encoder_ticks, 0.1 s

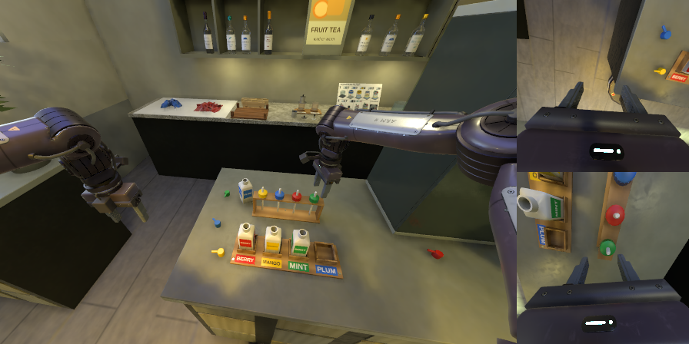R joints 116 22 -134 68 -68 35 -145, 611 -233 187, -1 0 -100, 99 14 -1, 54. L joints 137 63 -135 102 -84 19 -58, 457 380 220, 0 0 -100, 1 -100 0, 72. Torso joints 824. Base. Camera 144 2 646, 78 0 -63, 0 -100 0
3373,2299,519,2820,1279,2446,396,54,3607,2763,508,3211,1094,2261,1394,72,824,0,0,2048

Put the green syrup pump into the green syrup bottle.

3354,2274,515,2778,1289,2460,384,54,3608,2764,509,3212,1093,2260,1395,72,824,0,0,2048
